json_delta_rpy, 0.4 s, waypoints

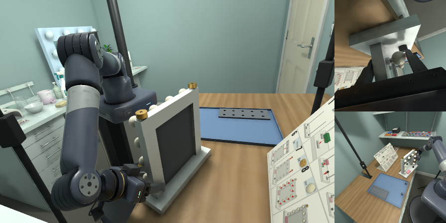R 518 -210 61, -6 77 -63, -100 -9 -1, 69. Base. Camera 843 -413 454, -66 62 -43, 72 68 -12

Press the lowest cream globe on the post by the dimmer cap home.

{"arm": {"position": {"x": -0.1, "y": -0.3, "z": 0.1}, "rotation": {"roll": 0.1, "pitch": 0.3, "yaw": -0.3}, "grip": 0.46}, "base": {"forward": 0.1, "left": -0.1, "turn_left": 0.0}}
